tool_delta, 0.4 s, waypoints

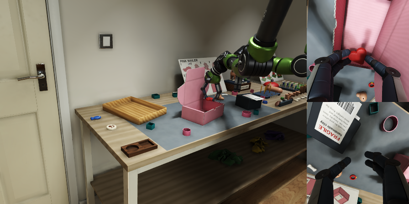R 546 348 1341, 0 100 0, -41 0 -91, 33, tips 0 -25 146, 12 24 146, -12 24 147. L 342 371 1210, 0 100 0, -80 0 60, 32, tips 0 25 145, 12 -26 147, -12 -23 146. Base. Camera 1277, 1 32 95, 100 -3 0

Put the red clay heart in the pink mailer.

R500500500500500500501t500500500i500500500m500499500 L500500549500500500485t500492498i500507498m500507498 B500500500
